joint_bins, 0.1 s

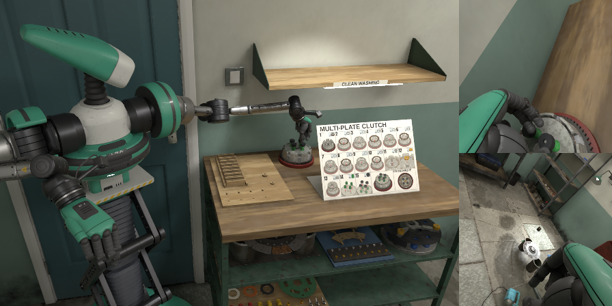R joints 112 71 -98 124 69 -63 48, 486 -202 278, 13 2 -99, 97 21 13, 5, tips 15 32 125, 16 61 126, 7 43 74, -10 40 66, -21 39 59. L joints -28 68 53 56 32 -74 57, 170 875 122, -1 0 -100, 25 -97 0, 26, tips 15 -27 124, 24 -68 125, 6 -68 125, -10 -40 66, -21 -39 59. Torso joints 315. Base. Camera 1076 -389 801, -67 59 -44, 66 75 0

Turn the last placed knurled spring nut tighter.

128 128 128 128 128 128 128 13 128 128 128 128 128 128 128 128 128 128 128 128 128 128 128 128 125 131 129 131 133 118 59 128 124 127 128 131 127 128 130 127 128 128 128 127 128 127 128 128 128 128
